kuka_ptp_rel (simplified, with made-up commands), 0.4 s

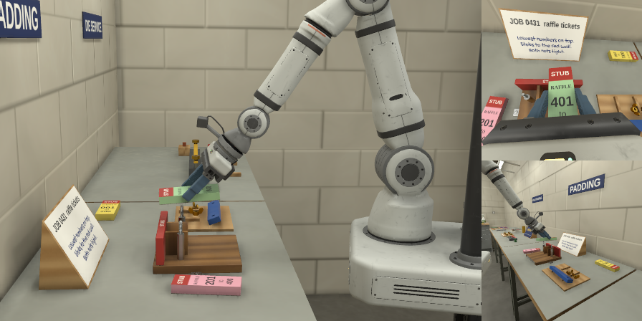R joints -9 11 136 5 -9 -17, 551 78 156, 67 10 -74, 30 -94 15, 50. Torso joints 513. Base. Camera 187 1342 502, 18 -96 -20, -98 -19 1

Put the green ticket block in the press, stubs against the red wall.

PTP_REL {A1 -0.98, A2 1.61, A3 7.33, A4 -11.15, A5 -12.88, A6 17.80}
GRIP(40.4)
